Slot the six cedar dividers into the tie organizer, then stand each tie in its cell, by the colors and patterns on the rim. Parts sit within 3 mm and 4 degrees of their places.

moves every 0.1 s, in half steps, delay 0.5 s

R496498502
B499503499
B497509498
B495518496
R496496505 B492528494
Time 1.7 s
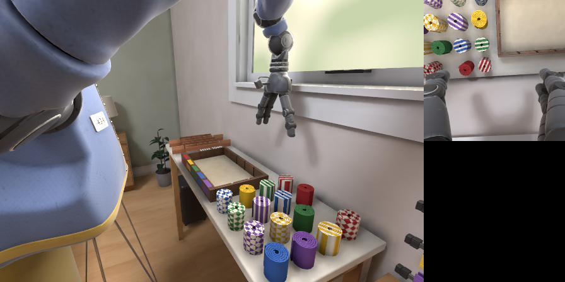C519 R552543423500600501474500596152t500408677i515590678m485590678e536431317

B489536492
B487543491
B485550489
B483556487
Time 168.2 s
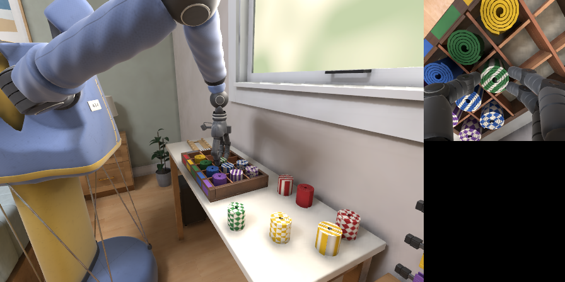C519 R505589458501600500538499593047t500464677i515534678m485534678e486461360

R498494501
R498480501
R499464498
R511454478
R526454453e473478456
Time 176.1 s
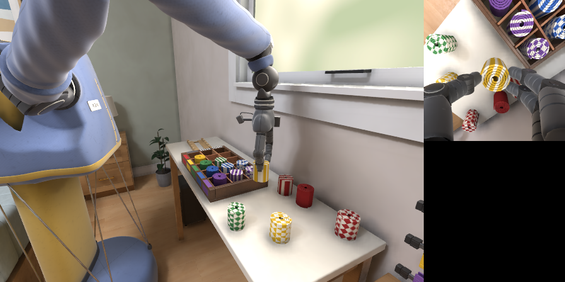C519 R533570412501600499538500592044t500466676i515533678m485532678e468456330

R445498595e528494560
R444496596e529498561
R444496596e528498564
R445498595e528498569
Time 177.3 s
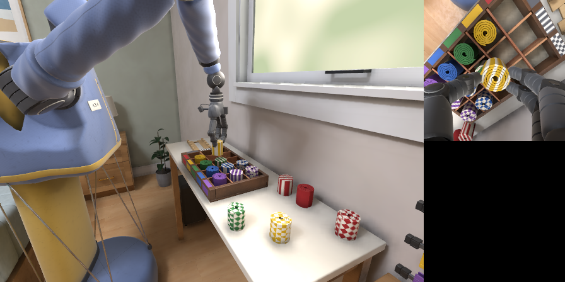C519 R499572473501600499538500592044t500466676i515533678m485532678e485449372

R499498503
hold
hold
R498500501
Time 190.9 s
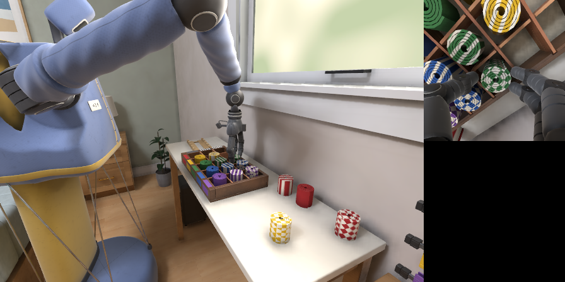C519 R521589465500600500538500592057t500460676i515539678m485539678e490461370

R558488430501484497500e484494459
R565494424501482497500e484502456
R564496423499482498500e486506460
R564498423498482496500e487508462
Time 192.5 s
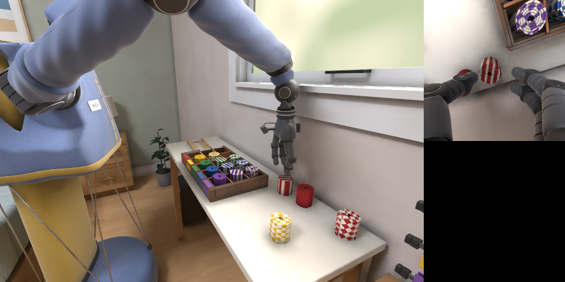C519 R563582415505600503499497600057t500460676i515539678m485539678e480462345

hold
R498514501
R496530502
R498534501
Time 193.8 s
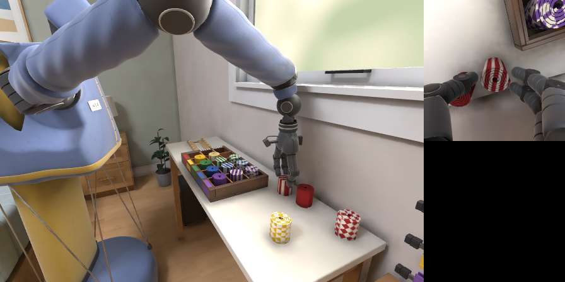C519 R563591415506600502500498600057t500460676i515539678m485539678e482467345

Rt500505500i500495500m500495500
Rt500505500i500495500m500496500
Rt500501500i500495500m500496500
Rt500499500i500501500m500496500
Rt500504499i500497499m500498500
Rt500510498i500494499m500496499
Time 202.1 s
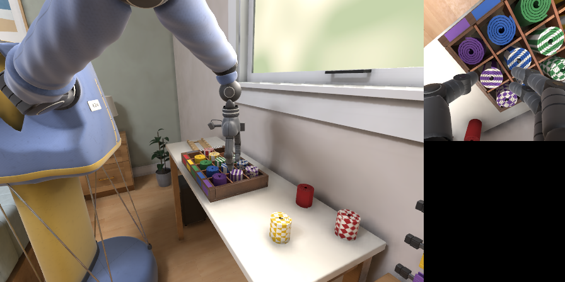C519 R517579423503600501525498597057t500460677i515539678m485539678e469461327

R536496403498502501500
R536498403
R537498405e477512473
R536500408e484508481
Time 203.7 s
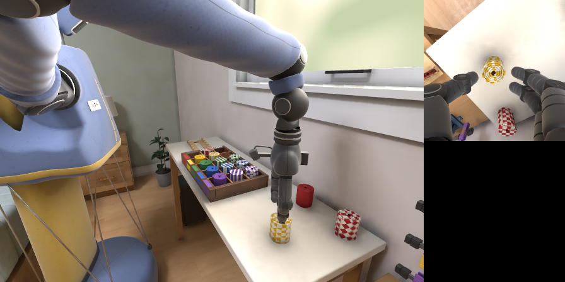C519 R541582361501600500526499597057t500460677i515539678m485539678e451469305

R498530501
R498518501e505510502
R496508502e504504503
R497500504e504502503
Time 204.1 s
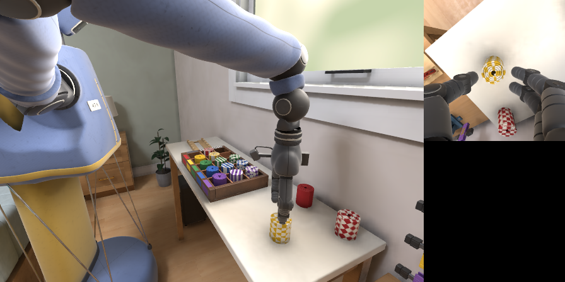C519 R541585361500600500526499597057t500460677i515539678m485539678e452470305

hold
hold
hold
Rt500505500i500495500m500495500
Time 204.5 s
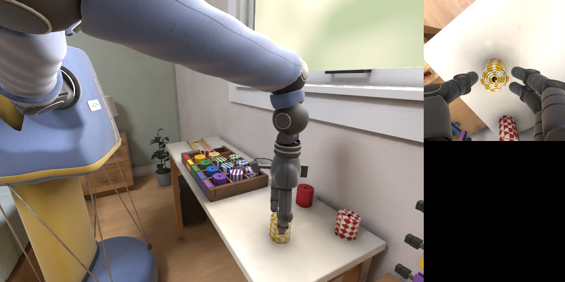C519 R541591361500600500525500597057t500460677i515539678m485539678e453472305

hold
Rt500505500i500495500m500495500
Rt500505500i500495500m500495500
Rt500501500i500495500m500495500
Rt500503499i500498499m500498499
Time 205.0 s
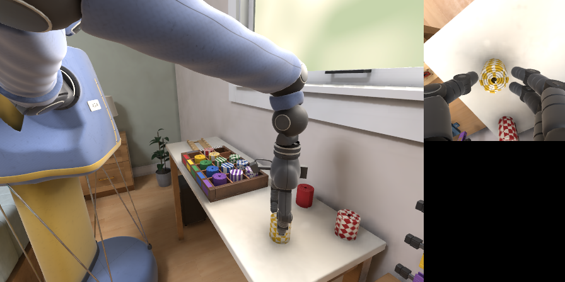C519 R541591361500600500525500597055t500460677i515538678m485538678e453472306

Rt500508498i500495499m500496499
Rt500514496i500493498m500493498
R498488501i500491498m500492498
R496470502t500513497i500490498m500490498
R496446502t500512497
R498422501
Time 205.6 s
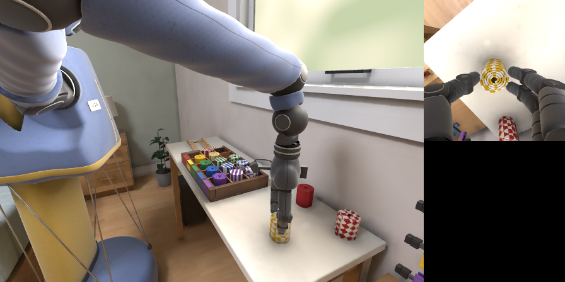C519 R541591361500600500525500597047t500464677i515533678m485533678e453472306

R496416518e495466507
R489426548e506464520
R483448576e519474528
R478474594e528484533
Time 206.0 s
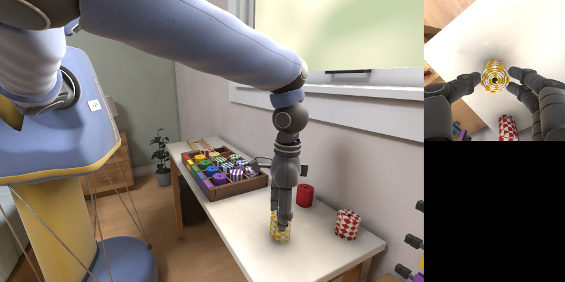C519 R541585361500600500525500597045t500466676i515533678m485533678e452470305

R475492600e534490536
R474498603e536492540
R476498602e535490543
R476496602
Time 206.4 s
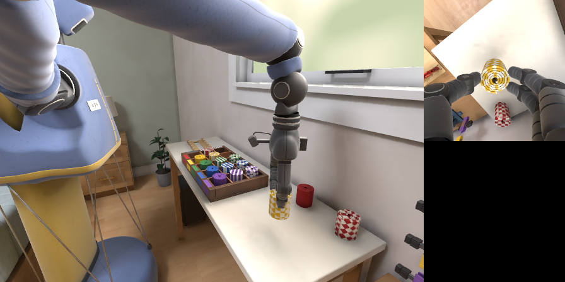C519 R539571368501600500525500597045t500466676i515533678m485533678e452462308

R474496603
R473498601e539496550
R476498602e539494554
R476496602e537488560
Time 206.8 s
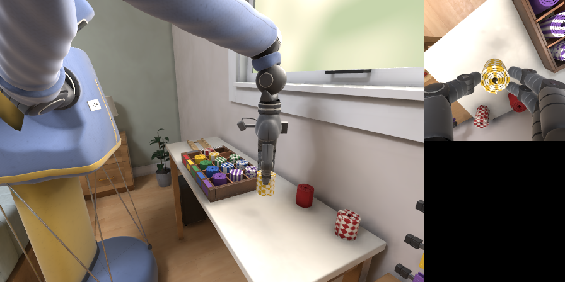C519 R534570392500600499525501597045t500466676i515533678m485533678e460459318

R476496602e532466571
R476496602e529466575
R474496603e532484571
R473498601e535498568
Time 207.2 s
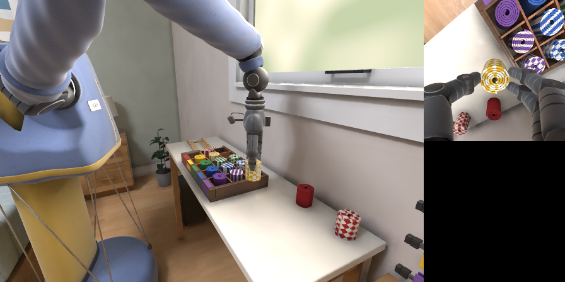C519 R529570412500600499525501597045t500466676i515533678m485533678e469457330

R477496599502502499500e533500569
R476496602e533502573
R474498603e531504578
R475498605e529504579
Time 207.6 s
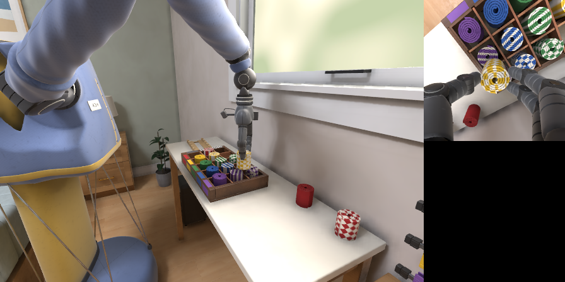C519 R524570435500600499525501597045t500466676i515533678m485533678e476450347

R477502599e527506578
R479506591
R482516570
R489524539
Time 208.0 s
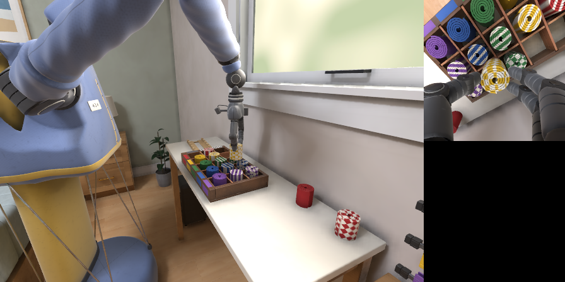C519 R519570460501600500526500597045t500466676i515533678m485533678e483449364

R495522516
hold
hold
R497496504
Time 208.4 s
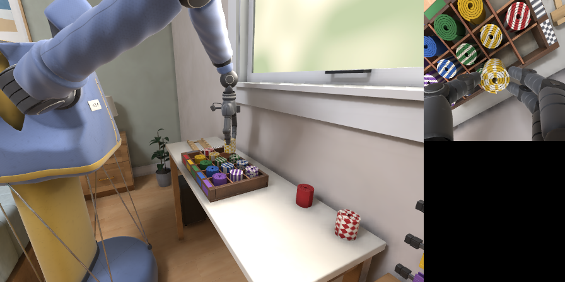C519 R515572480500600500526500597045t500466676i515533678m485533678e488450381

hold
hold
R498524501
R496548502e513530507
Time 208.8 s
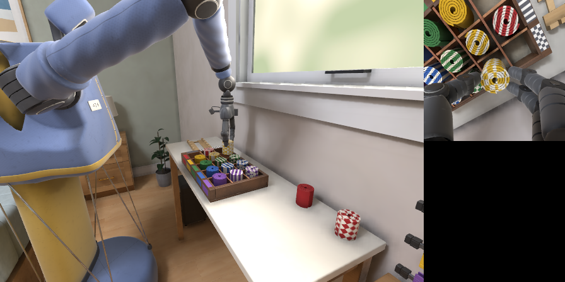C519 R514575482500600500526500597045t500466676i515533678m485533678e489453382

R496554502e513532509
R496544502e513530507
R498532501
R496518502
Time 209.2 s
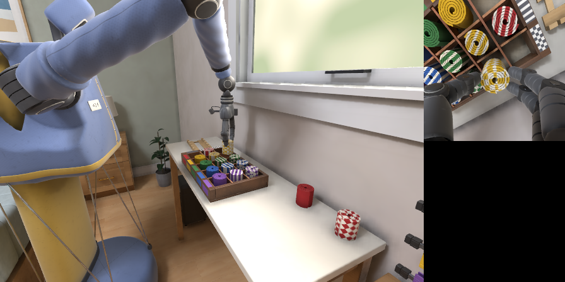C519 R514576482501600500526500597045t500466676i515533678m485533678e490454383

R496506502
hold
hold
Rt500509498i500492498m500493498
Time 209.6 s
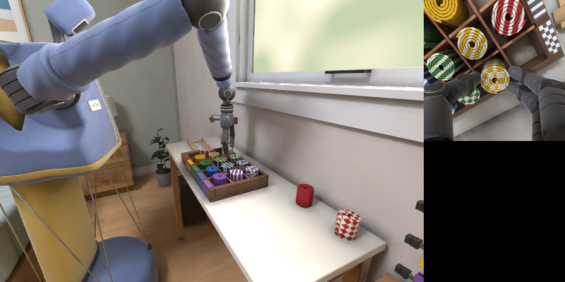C519 R514588482500600500526500597045t500466676i515533678m485533678e493460384

Rt500503500i500497500m500497500
Rt500499500i500501500m500501500
R498498501t500498500i500502500m500502500
Rt500497500i500504500m500504500
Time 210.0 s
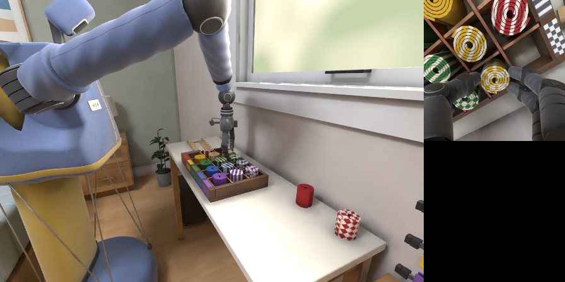C519 R514589482501600500526500597045t500466676i515533678m485533678e493461384

Rt500496500i500504500m500504500
Ri500504500
Rm500502500
R499494503i500501500
R499480503
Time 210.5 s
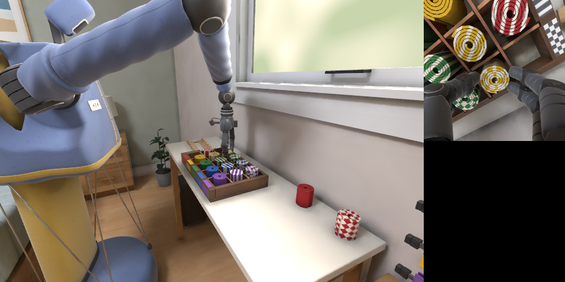C519 R514589482501600500526500597053t500462677i515537678m485537678e493461384

R499464498500498500500
R512452476
R526454451500498500500e481474458
R541470427499496498500
R550488414499494498500
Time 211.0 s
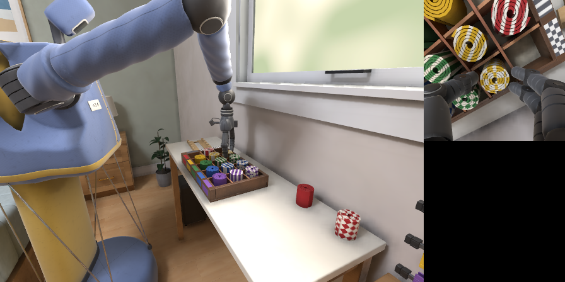C519 R514588482501600500526500597056t500460677i515539678m485538678e493460384

R555496409499494498500e483506432
R553498410499494498500e482502438
R552496413499494498500e482504442
R554496412499494498500e481506445
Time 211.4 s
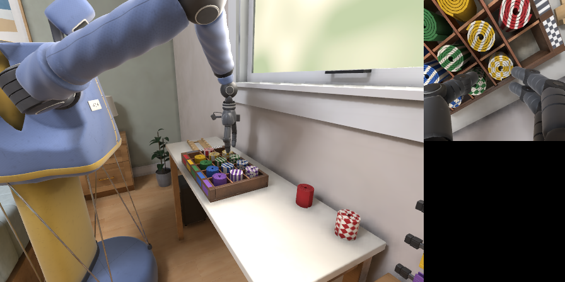C519 R518580474501600500524499597056t500460677i515539678m485539678e489454375

R551498411501494497500e480506447
R553498410501496497500
R553496410499496498500
R554496412498494496500e485508463
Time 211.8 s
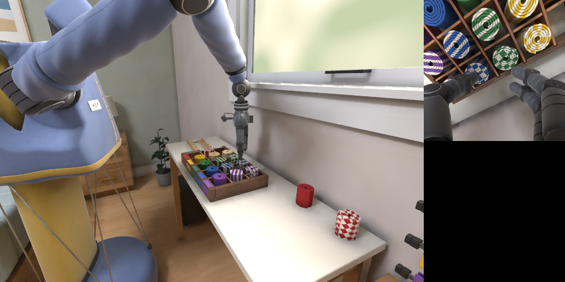C519 R531579454502600501519499598056t500460677i515539678m485539678e484455360

R554498412498494496500e485506467
R552498413499494498500e486508469
R552496413499494498500e489514470
R554494412500496496500e493538461
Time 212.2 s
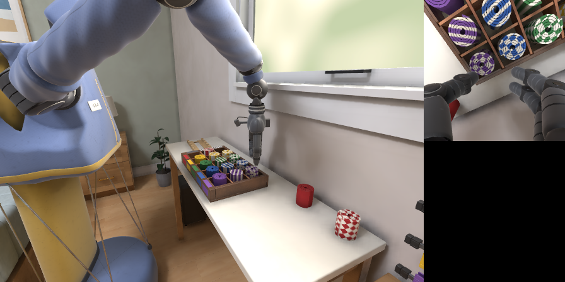C519 R544579431503600502515498599056t500460677i515539678m485539678e479456348

R553498410498496496500
R552500408499494498500
R554496412499494498500
R552496413498494496500
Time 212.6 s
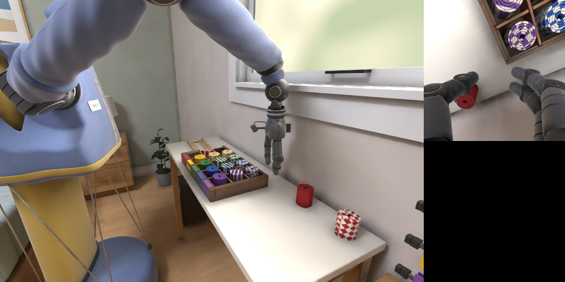C519 R557579411504600502510498599056t500460677i515539678m485539678e476457341

R552496413498494496500e501510497
R553496410500496496500e507524496
R551496415500496496500e512536496
R545504421498496496500e515534503
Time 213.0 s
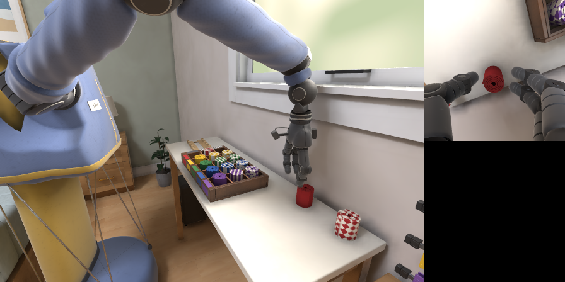C519 R568579393504600503506497600056t500460677i515539678m485539678e474463335

R533508445499496498500
R519512470
R508506489
hold
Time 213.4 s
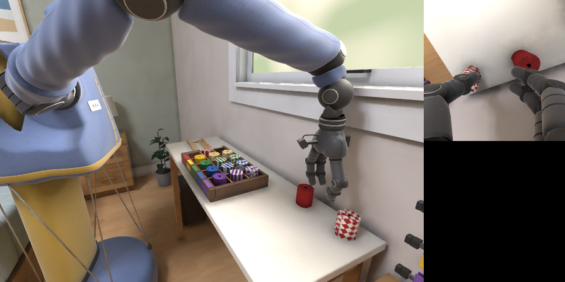C519 R581579370506600503502497600056t500460677i515539678m485539678e475467333

R496496502
hold
R496500502
R496514502497500499500
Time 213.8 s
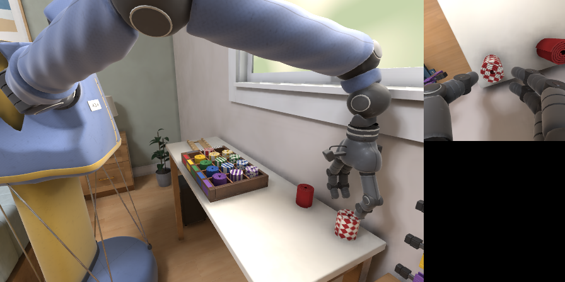C519 R587582361506600504500496600056t500460677i515539678m485539678e476470334

R496528502
R497532504
R499528503
R498518501e509536500
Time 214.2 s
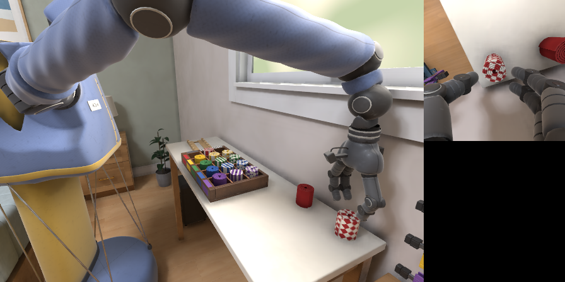C519 R587582361507600503500497600056t500460677i515539678m485539678e476470333

R496508502e504534495
hold
hold
R496496502
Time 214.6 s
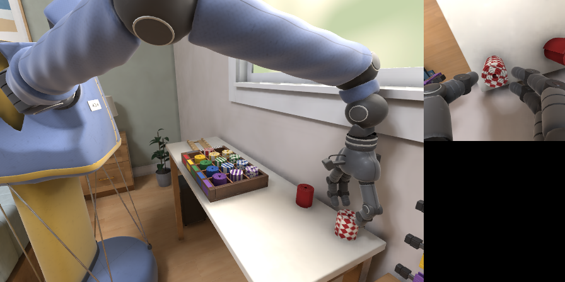C519 R587590361507600502500498600056t500460677i515539678m485539678e477474334

hold
hold
hold
R498496501
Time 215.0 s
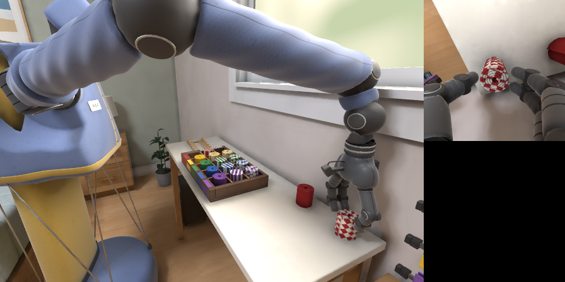C519 R586591361507600502500498600056t500460677i515539678m485539678e477477332

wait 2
Rt500504500i500495500m500496500
Rt500505500m500495500
Rt500505500i500495500m500495500
Rt500505500i500495500m500495500
Rt500501500i500494500m500495500
Rt500501500i500499500m500499500
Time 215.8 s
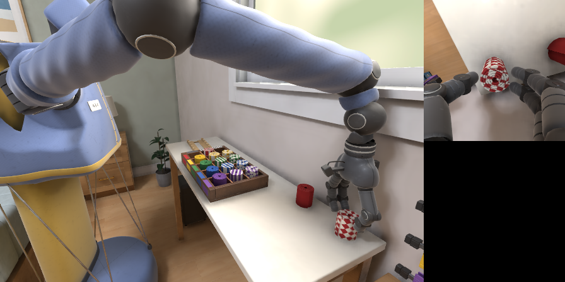C519 R586591361507600502500498600055t500461677i515538678m485538678e477477332

Rt500506498i500496499m500497499
Rt500512497i500494498m500494498
R496492502t500514496i500491497m500492497
R496476502m500492498
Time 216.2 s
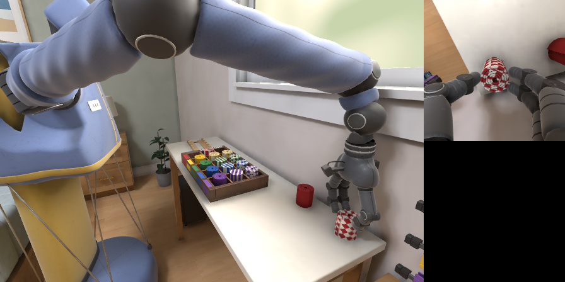C519 R586591361507600502500498600046t500464677i515533679m485533678e477477332

R498456501i500490498m500491498
R496428502t500512497
R493408508
R478416536
R460442567500502500500e493470504
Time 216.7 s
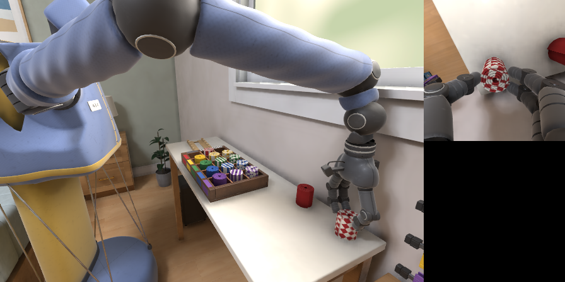C519 R586590361507600502500498600044t500466676i515533678m485532678e477476332

R448470587500504500500e496482502
R444488594501506502500e499492503
R444496596501506502500
R442498597501506502500
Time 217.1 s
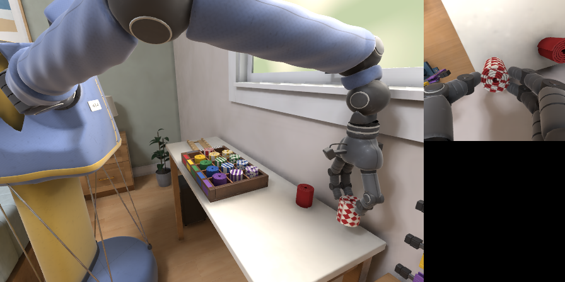C519 R584573364507600502500498600044t500466676i515533678m485532678e474469331

R440498598501504502500
R442498597501504502500e510484524
R442496597501506502500e508466534
R440494598501506502500e513478534
